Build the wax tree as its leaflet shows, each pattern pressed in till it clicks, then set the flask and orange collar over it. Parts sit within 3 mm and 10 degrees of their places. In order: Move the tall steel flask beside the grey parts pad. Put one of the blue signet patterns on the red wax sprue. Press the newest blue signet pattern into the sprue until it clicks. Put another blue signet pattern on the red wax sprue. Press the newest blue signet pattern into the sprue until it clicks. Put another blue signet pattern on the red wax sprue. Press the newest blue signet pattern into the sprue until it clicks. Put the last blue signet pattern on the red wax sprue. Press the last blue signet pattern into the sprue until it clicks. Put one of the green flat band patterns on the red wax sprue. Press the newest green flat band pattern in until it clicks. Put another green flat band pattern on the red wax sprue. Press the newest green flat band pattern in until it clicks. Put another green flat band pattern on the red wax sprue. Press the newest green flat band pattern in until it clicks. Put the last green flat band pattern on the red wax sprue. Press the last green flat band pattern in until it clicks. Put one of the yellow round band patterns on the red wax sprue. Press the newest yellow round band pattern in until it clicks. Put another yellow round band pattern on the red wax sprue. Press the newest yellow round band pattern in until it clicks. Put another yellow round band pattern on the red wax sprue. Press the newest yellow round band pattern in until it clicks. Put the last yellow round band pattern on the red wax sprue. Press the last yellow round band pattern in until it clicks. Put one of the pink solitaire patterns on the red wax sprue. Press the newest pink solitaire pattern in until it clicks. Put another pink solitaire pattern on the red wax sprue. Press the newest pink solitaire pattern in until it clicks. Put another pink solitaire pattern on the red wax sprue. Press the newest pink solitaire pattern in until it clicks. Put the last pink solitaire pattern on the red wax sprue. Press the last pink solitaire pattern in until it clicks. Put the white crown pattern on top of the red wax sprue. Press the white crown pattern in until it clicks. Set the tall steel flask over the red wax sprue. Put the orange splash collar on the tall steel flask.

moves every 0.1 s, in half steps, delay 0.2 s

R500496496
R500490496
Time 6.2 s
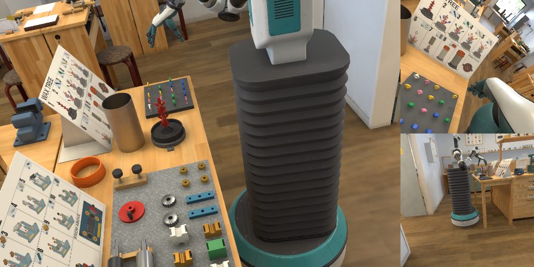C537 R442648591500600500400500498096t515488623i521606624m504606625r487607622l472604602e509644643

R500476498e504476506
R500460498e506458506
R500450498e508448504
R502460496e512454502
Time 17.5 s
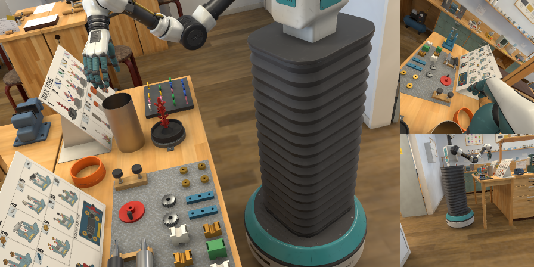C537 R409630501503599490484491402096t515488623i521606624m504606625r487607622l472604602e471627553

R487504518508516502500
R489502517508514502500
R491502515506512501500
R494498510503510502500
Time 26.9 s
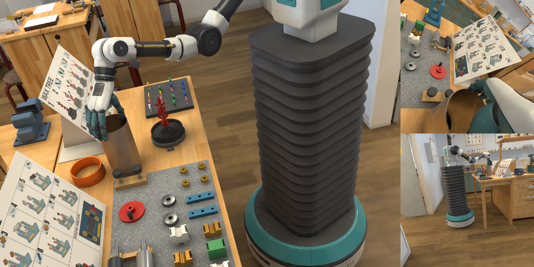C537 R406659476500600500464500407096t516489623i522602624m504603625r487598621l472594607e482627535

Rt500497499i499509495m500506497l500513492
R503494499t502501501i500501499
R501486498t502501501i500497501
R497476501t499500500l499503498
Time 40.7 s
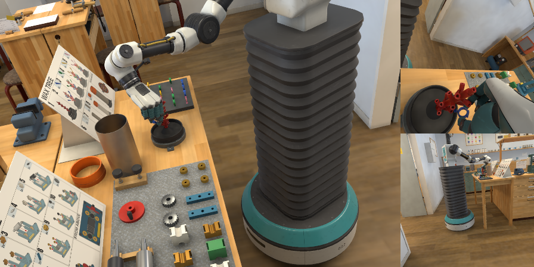C537 R432678502495600493579499438008t515530624i515563625m507544568r490541561l479540555e481626557

R507502504
hold
hold
hold
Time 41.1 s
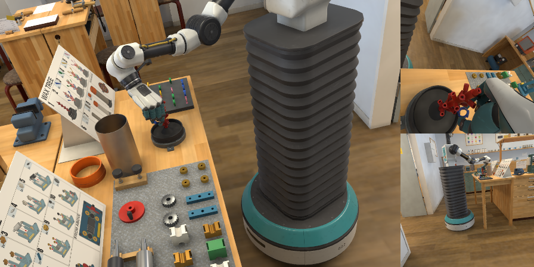C537 R433679503495600493579499438008t515530624i515563625m507544568r490541561l479540555e482628558

R503500502
R505500503
R507502504
R505500503
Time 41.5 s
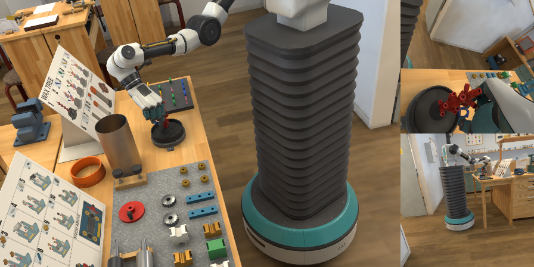C537 R433679504496600493579499438008t515530624i515563625m507544568r490541561l479540555e482628558

R505500503
hold
hold
hold
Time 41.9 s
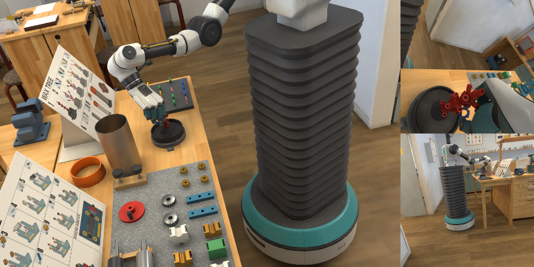C537 R434680504495600492579499438008t514530624i515563625m507544568r490541561l479540555e483629558

Rt501501500i500498500
Rt501500500i500499500
Rt500498500i500502500
R503498499t500497500i500503500
hold
Rt500499500m500500501r500500501
R500490493t501499500i500502500m500500502r500500502l500500502
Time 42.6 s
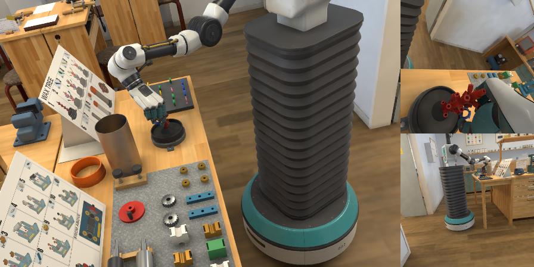C537 R434680504496600493579499438012t514527624i515566625m507544568r490541561l479540555e483630558

R493482484500498500500l500499503
R491476480501496503500t501503501i500496500m500500505r500500504l500499504
R490478482501496503500
R496486488t500504500
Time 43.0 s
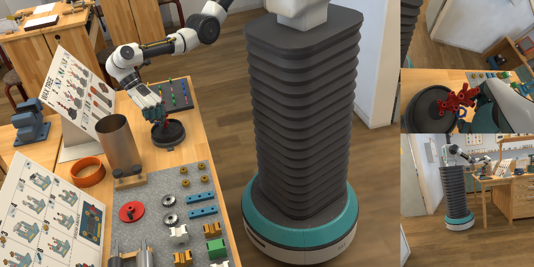C537 R432677502495600493579499439013t515527624i515567625m507544571r490541564l478539558e481625556

Rt500505500i500495500
Rt500505500i501495500
R503496502i501495500
R503498502t500505500i501495500
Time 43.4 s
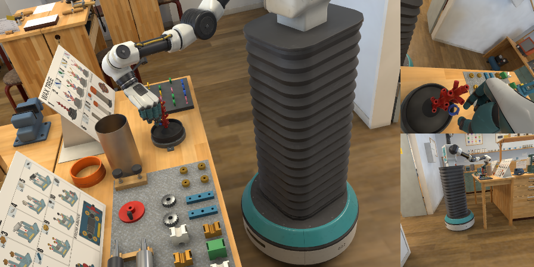C537 R431676500495600493580500440005t515532624i515561626m507544574r490541566l478539560e479621555

Rt500505500i500495500
Rt500505500i500495500
R504498500t500505500i501495500
R505500503i501497500
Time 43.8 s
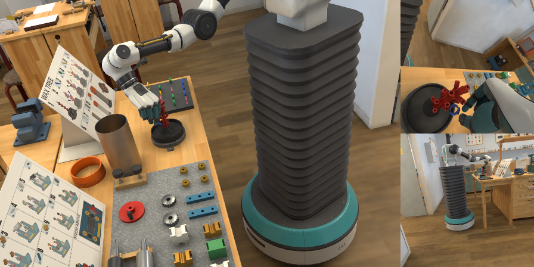C537 R431676501495600493580500440000t515538625i516555626m507544574r490541566l478539560e479622555

R509502505t500506498i501494498m500500499r500500499l501500499
R509506508t500510496i501489496m500500497r500500497l501500497
R510508511t501511496i502488496
R512512512t501512496i502488496m500500497r500500497l501500497
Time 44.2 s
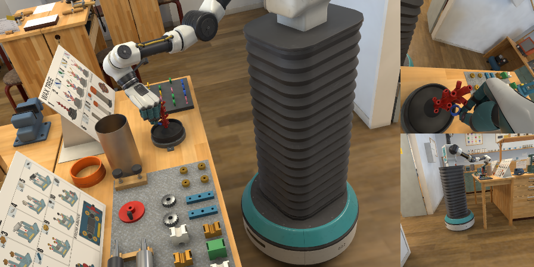C537 R432677501494600492580500440000t515541624i516552626m507544573r490541565l479539559e480624556

R512516514t502512496i502487495m500500497r500500497l501500497
R512516514m500500497
R511516516504498498500m500500497r500500497l500500498
Rm500500497l500500498
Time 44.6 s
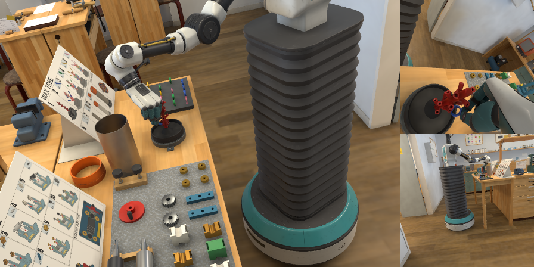C537 R432677501494599491580500440000t514541624i517551626m507544569r490540561l479539555e481626557

R511516513m500500497r500501497l500500498
Rm500500497l500501498
Rm500500497
R509514512t503516494i503484493m500501498r499501499l500501499
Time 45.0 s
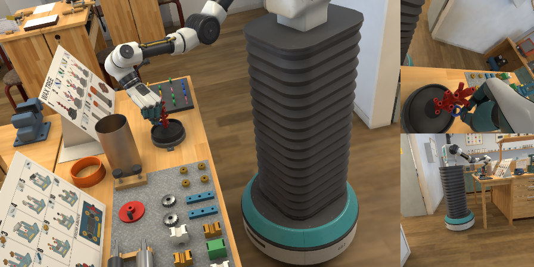C537 R432677501494599491580500440000t514542624i517551626m507544566r490541558l479539553e481626557

R502502504t505528487i506472485m500501500l500501500
R498490496t505533482i507466480m500500501
R494476494t504522489i504477488m500499503r500500502l500500501
R494462494t503500498i500499498m500500506r500499506l501498503
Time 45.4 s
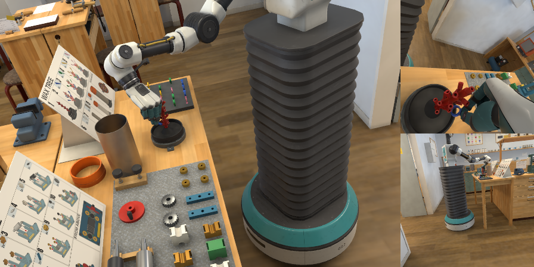C537 R432677501495600493580500440000t513543624i517551625m507545564r490542557l478541552e480623556

R489442498500502500500t503484501i498515500m499501507l500499504
R481432508500506500500t502484501i498516500m499500506
R462438540499518502500m500499504r500500502l500500502
R450460575499532502500m500499503r500500502l500500502
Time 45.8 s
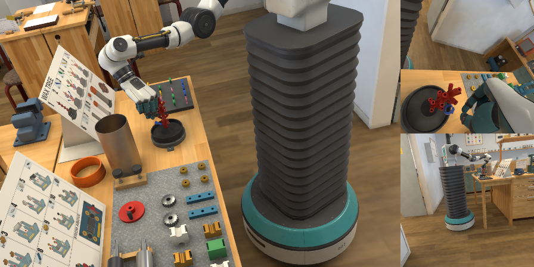C537 R429669501495600493580500440000t515536623i516558625m506545571r490541562l478540555e479620555

R457492600499542502500r500500502
R474516606499544502500r500500502l501500502
R497532606501544503500
R512534608501546505500
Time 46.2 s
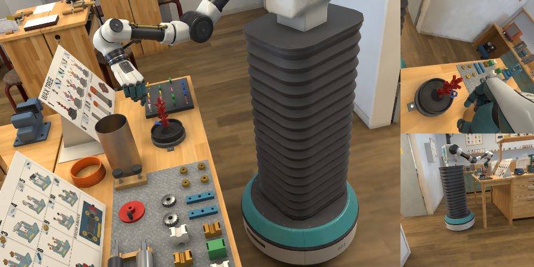C537 R420664519492599494560500420014t515527624i515567625m506544574r490541565l478540558e477632570

R533536608500544507500l500500501
R550534607500542507500
R570530598500538507500
R587526587499532509500
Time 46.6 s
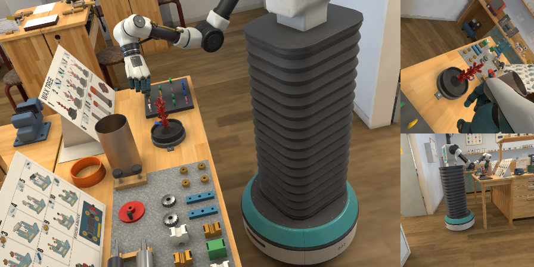C537 R423671539486599497536502407014t515526624i515567625m506544574r490541566l479539559e484647587

R597524575499522506500
R603524566496514502500
R591526554497506498500
R570530547498500496500
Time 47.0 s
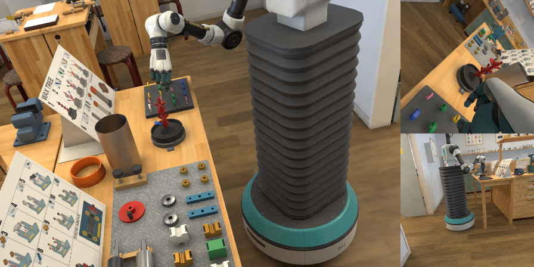C537 R443677559481598499515502401014t515526624i515567625m506544574r490541566l478539559e507661620

R539532533498498496500
R514530520
R501520510
R499508502
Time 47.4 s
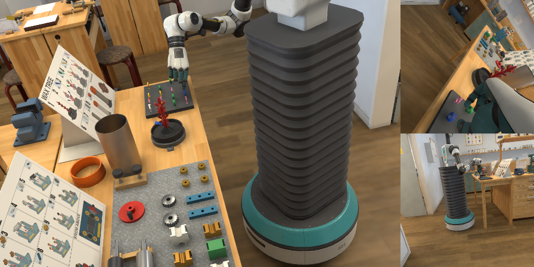C537 R453684567482598497515500401014t515526624i515567625m506544574r490541566l478539559e515658637

hold
hold
hold
hold
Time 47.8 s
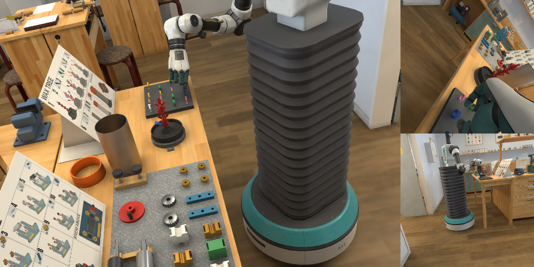C537 R453685567483598498515500401014t515526624i515567625m506544574r490541566l478539559e515657638

hold
R499498497
R499498495
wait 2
R501498498
hold
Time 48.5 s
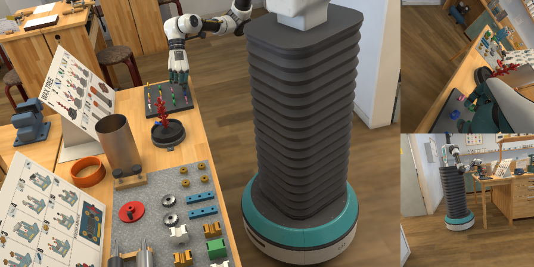C537 R453685567483598497515500401014t515526624i515567625m506544574r490541566l478539559e515658637

R501502498
R501512498
R500524500
R500528500500502500500
R501524498t500501500
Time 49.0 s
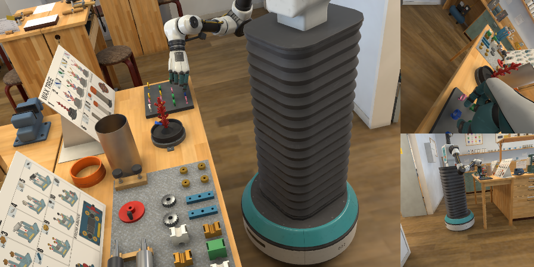C537 R453687567483598497515500401014t515526624i515567625m506544574r490541566l478539559e516658637

R501518498t500504499i500497499m500500498r500500499l501500499
R501510498t500504500i500496500m500499500r500499500l501500500
Rm500499500
Rt500502501i500498501m500500501
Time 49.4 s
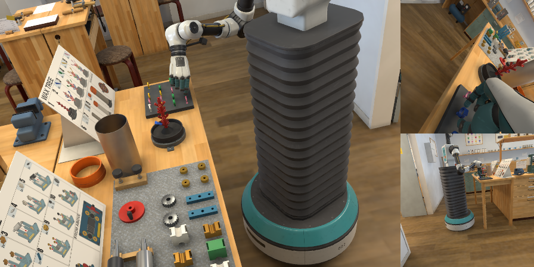C537 R453692567483598498514500401010t515529624i516564625m506544573r490541565l479539559e518659635

Rt500499500i500501500
Rt500503499i500497499m500501499r500500499l500500499
Rm500500497r500500497l500500498
Rt500504499i500496499l500500497
Rm500500497r500500497
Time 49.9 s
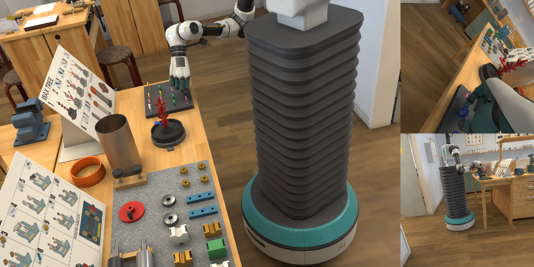C537 R453692567483598498514500401009t515530624i516564625m506544574r490540566l479539559e519659635

Rm500500497r500501498l500501498
R499496497m500500497
R499492497r500501499
R501482498
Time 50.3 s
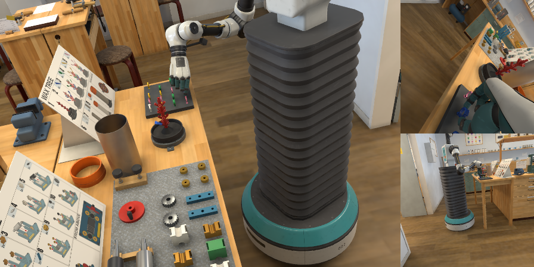C537 R453692567483598498514500401008t515531624i515563625m506544570r490540562l479540556e519659635

R500472496
R496460491499502497500
R489452479499508490500
R472456450495522478500
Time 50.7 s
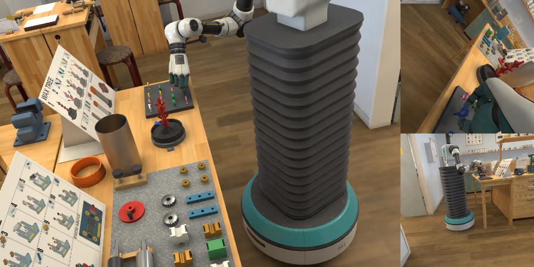C537 R452688567483598497514500401007t515531624i515563625m506544568r490541561l478540555e517659636

R456466422491534464500
R444476406489540456500
R440478401490542454500
R440482401490544454500
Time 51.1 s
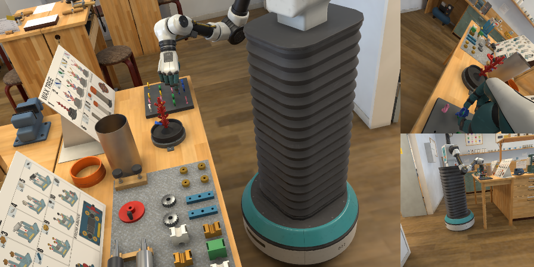C537 R446680555501600494496494400007t515531624i515563625m506544568r490541561l478540555e509660624

R440482401487546455500
R443484405487546455500
R449484411490542459500
R460488423492536467500
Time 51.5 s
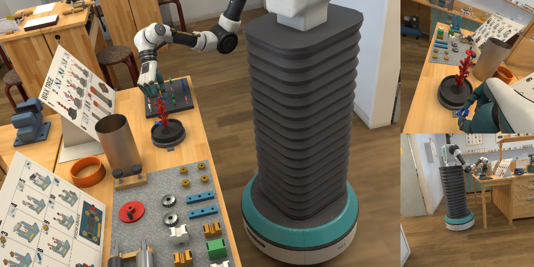C537 R433677532534592479459494409007t515531624i515563625m506544568r490541561l478540555e495656596

R473494437492528474500
R489504461495518485500
R502508480
R507506492500504500500
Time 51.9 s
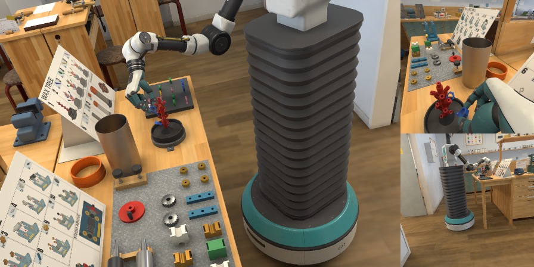C537 R427676518546582467441500419007t515531624i515563625m506544568r490541561l478540555e490651586

hold
hold
hold
hold
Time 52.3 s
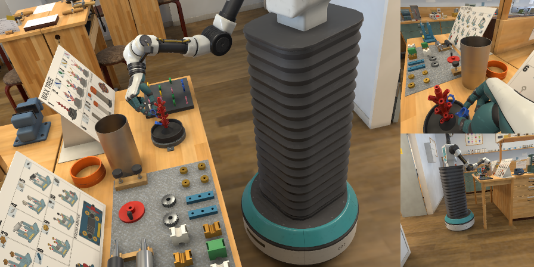C537 R428677517546582466440500420007t515531624i515563625m506544568r490541561l478540555e491652586

R504496500
hold
R503496502
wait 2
R504498500
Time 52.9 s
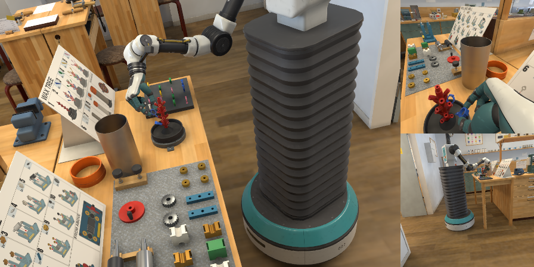C537 R428677517546582466440500420007t515531624i515563625m506544568r490541561l478540555e491652586

R507500500
R508502498500502500500
R509504496
R510506495
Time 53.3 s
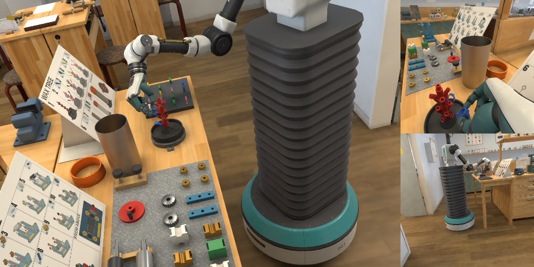C537 R428677517546582466440500420007t515531624i515563625m506544568r490541561l478540555e492653586

R510504495
R509504496
R508502495
R507502497
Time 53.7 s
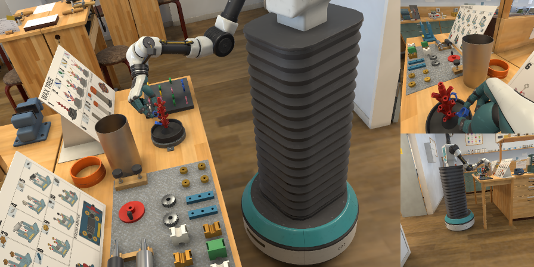C537 R430679517546582465439500421007t515531624i515563625m506544568r490541561l478540555e493653586

hold
R503498499
hold
hold
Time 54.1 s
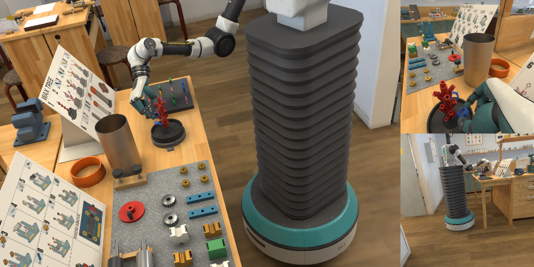C537 R430679516546582465439500421007t515531624i515563625m506544568r490541561l478540555e494654585

R504498498t500507498i501493498m500500499r500501499l500500499
R507500497
Rt500502500i500498500r500500499
Rt500498500i500502500m500500501r500499501l500500501
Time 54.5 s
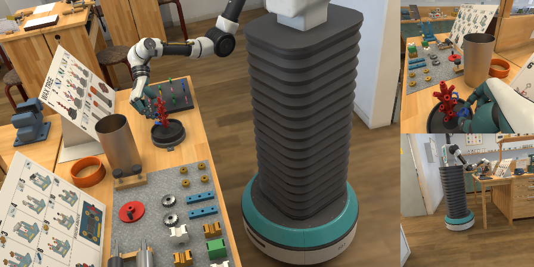C537 R431680516546582465439500421006t514531624i515562625m506544568r490542560l478541555e494654585

R503498499t500496500i500504500
hold
hold
R502494501t501498500i500502500m500500502r500500502l500500501
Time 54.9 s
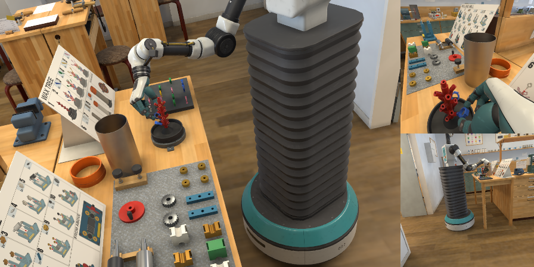C537 R431680516546582465439500421011t514529624i515565625m507544569r490541561l478540555e494654585

R495486504m500499503l500500502
R488478509500498500500t501503501i500497501m500500505r500500504l501499504
R485478510i499497501
R490484508i500496500l501499502
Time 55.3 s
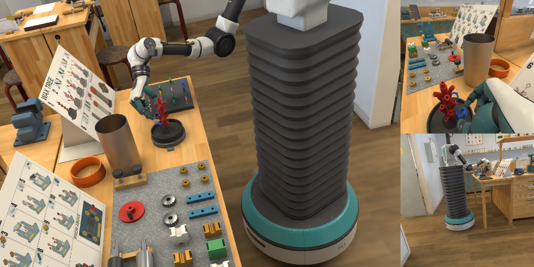C537 R430679517546582465439500420014t515527624i516567625m507543571r490541563l478540557e494654585

Rt500505500i501493500
Rt500505500
Rt499505500i500494500
Rt499505500i500493500
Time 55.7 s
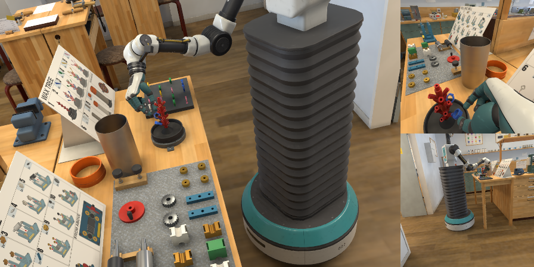C537 R428677518546582466440500420006t515532625i516561626m507544574r490541566l479539560e491652586

R504498498t500505500i501494500
Rt500505500i501494499
Rt500505500
R504500498t500503499i500496499
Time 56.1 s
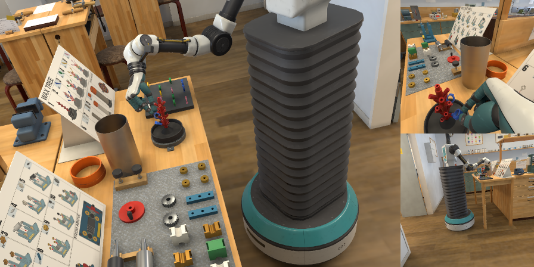C537 R428677518546582466440500420000t515538625i516554626m507544574r490541566l479539560e491652586

R507502497t501507497i501492497m500500499r500500499l500500499
R509504496t501505498i501493498m500500497r500500497l500500497
R510506495t501506498i501493498
R511508493t501510497i502489496m500500497r500500497l501500497
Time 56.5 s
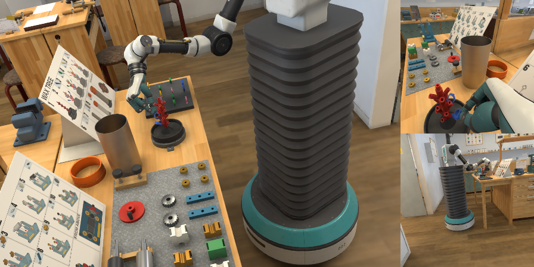C537 R428677517546582466440500420000t515540624i517551625m507544573r490540565l479539559e492652586

R515512490500498500500t502512496i502488495m500500497r500500497l501501498
R518512490m500500497l501501498
R517512491m500500497r500500497l500500498
Rm500500497l500500498
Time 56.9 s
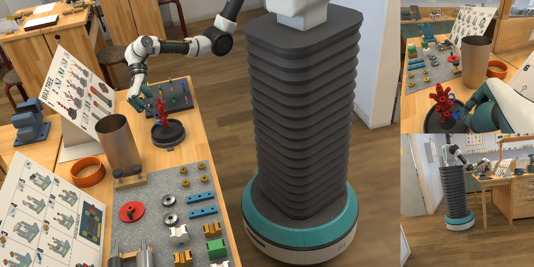C537 R428678517545582466440499420000t514540624i517550625m507544569r490540561l479540556e492653585

Rm500500497r500501497l500500498
Rm500500497l500501498
Rm500500497r500501498l500501498
R510506495t504521491i504479490m500501499r499501499l500501499
R502496501t506533483i507467481
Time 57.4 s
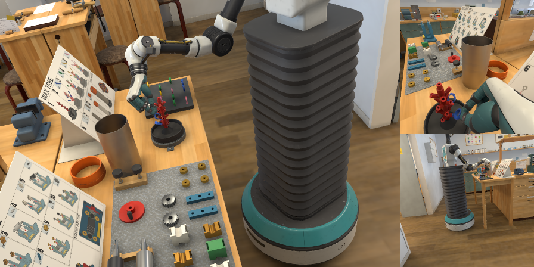C537 R429678517545582466440499420000t514541624i517550625m507544565r490541558l479541552e492653585

R496486507t505529485i506471484m500500502r500501501l500500501
R488476512t503512494i502489494m500499505r500499504l501499503
R485472528501498503500t503491500i498514501m500500506r500499503l501497504
R486476550501494505500t503484501i498519501m500500506r500499507l500499505
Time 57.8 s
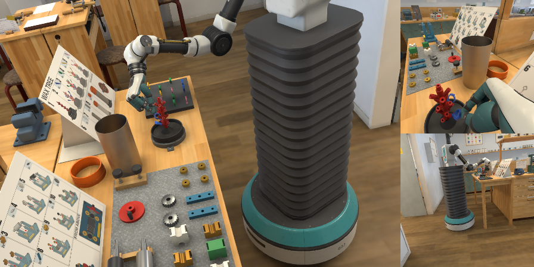C537 R428676518546582466441500420000t512543623i517549625m507544565r490542558l478541552e491652586

R490488578501490510500i498516501m500500506r500499505l500499504
R493494601502486513500i499508500m500500502r500500504l500500503
R495500614503484514500m500500502r500500502
R497502617504482516500l500500501
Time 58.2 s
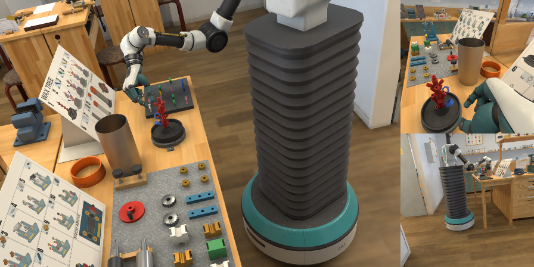C537 R424673533543585470446497416013t515527624i515567626m507544573r490540565l479539558e487652599

R498506616504480516500
R500508617504480516500
R498508616503482514500
R499508618503482514500
